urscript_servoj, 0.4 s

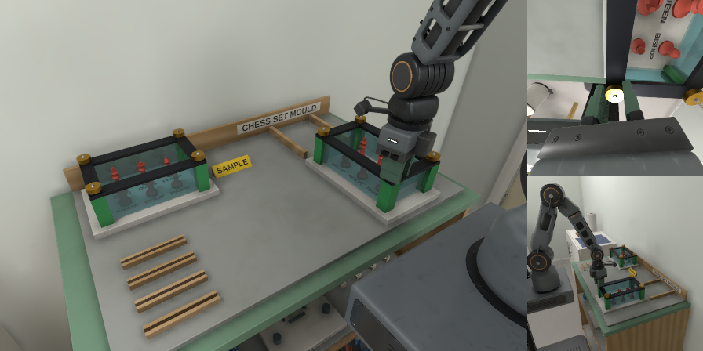R joints 14 14 142 0 24 -29, 334 -67 122, 0 0 -100, 25 -97 0, 25. Torso joints 523. Base. Camera 11 418 495, 70 -41 -58, -52 -85 -1
servoj([0.2415, 0.2472, 2.4711, 0.0048, 0.4228, -0.5020])
rq_move(187)
set_torso([0.523])
set_base([0.000, 0.000, 0.0000])

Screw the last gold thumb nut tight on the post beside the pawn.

servoj([0.2366, 0.2549, 2.4640, 0.0004, 0.4128, 0.4138])
rq_move(197)
set_base([0.000, 0.000, -0.0005])
